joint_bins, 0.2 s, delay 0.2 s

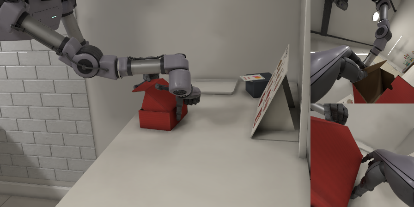R joints 45 -9 45 47 -84 -71, 592 -4 51, -15 30 -94, 21 94 27, 64, tips 15 -7 125, 25 100 125, 5 43 74, -11 40 66, -27 38 59. L joints 3 12 89 126 -75 -110, 452 66 144, 41 -89 -21, 14 29 -95, 0, tips 15 -37 124, 21 -50 125, 5 -45 62, -12 -43 55, -28 -40 51. Torso joints 477. Base. Camera 852 -1404 588, -24 91 -34, 97 23 -8

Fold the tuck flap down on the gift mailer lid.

128 128 128 128 128 128 171 128 128 128 128 128 128 128 128 128 128 128 128 128 128 128 132 127 124 126 124 116 0 128 128 128 128 128 128 128 128 128 128 128 128 128 128 128 128 128 128 128
